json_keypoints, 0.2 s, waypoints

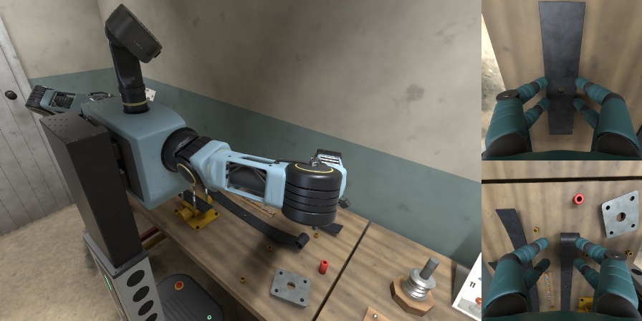R 361 -431 159, 0 0 -100, -100 0 0, 38, tips 19 -27 131, 19 27 131, -19 27 131, -19 -27 131. L 167 431 18, 0 0 -100, 100 1 0, 38, tips 19 27 131, 19 -27 131, -19 -27 131, -19 26 131. Base. Camera -244 -630 740, 65 56 -52, 66 -75 2
{"right": {"points": [360.7, -430.6, 278.5, 389.9, -431.0, 158.6, 332.2, -430.8, 158.4], "thumb": [18.6, -27.1, 131.3], "index": [18.6, 26.9, 131.3], "middle": [-18.6, 26.9, 131.3], "ring": [-18.6, -26.9, 131.3]}, "left": {"points": [167.8, 430.8, 138.3, 196.1, 431.2, 18.2, 138.4, 430.8, 18.4], "thumb": [18.6, 26.8, 131.3], "index": [18.6, -27.1, 131.1], "middle": [-18.6, -26.7, 131.1], "ring": [-18.6, 26.5, 131.2]}, "base": [0.0, 0.0, 0.000]}

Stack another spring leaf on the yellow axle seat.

{"right": {"points": [360.4, -431.2, 278.3, 389.5, -431.5, 158.4, 332.0, -431.3, 158.3], "thumb": [18.6, -27.3, 131.3], "index": [18.6, 27.1, 131.5], "middle": [-18.6, 27.2, 131.5], "ring": [-18.6, -27.2, 131.5]}, "left": {"points": [167.4, 430.8, 134.3, 195.6, 431.4, 14.1, 138.0, 431.0, 14.4], "thumb": [18.6, 27.0, 131.3], "index": [18.6, -27.3, 131.2], "middle": [-18.6, -26.7, 131.2], "ring": [-18.6, 26.8, 131.3]}, "base": [0.1, -0.1, 0.000]}
